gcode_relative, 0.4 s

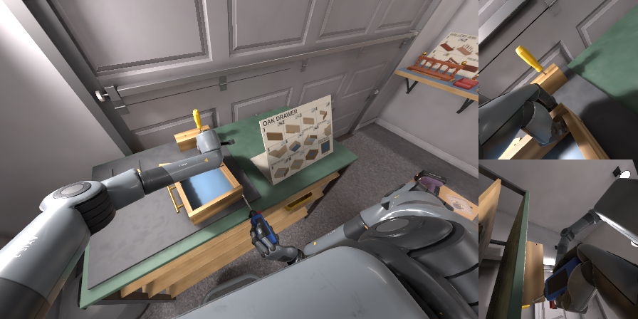R 281 -154 45, 99 17 3, -15 81 56, 34, tips -1 20 120, 25 65 123, 6 77 124, -14 68 120. L 659 -65 71, 3 1 -100, -99 -11 -3, 8, tips 18 -34 122, 25 -59 126, 6 -57 126, -13 -55 122. Base. Camera 125 -26 634, 62 -22 -75, -33 -94 0

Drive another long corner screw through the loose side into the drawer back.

T1 G91 G1 X-8.6 Y-1.6 Z-0.5 A0.0 B0.0 C0.0 S18.7
T2 G91 G1 X0.0 Y0.0 Z0.0 A0.0 B0.0 C0.0 S0.0
